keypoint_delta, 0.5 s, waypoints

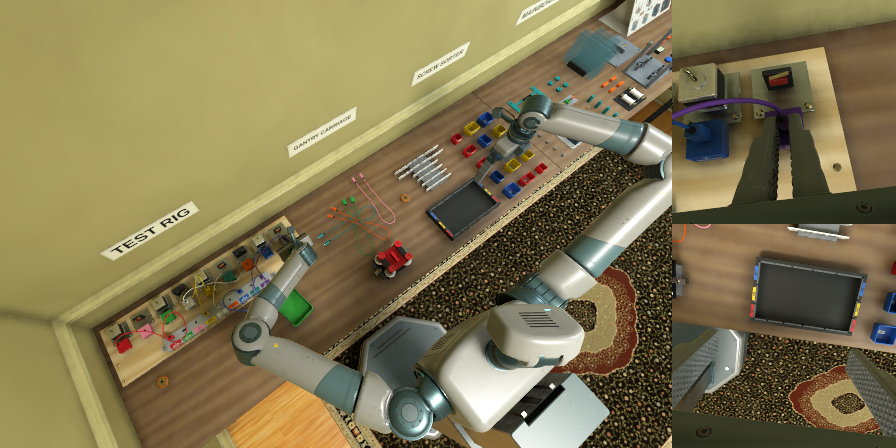R 520 951 618, 0 100 0, 81 0 59, 128. L -204 1299 494, -38 78 50, 81 2 59, 11. Base. Camera 1353, 0 92 40, 100 0 0

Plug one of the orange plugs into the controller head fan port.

R500499499 L500497499511501508490501493 B500500500
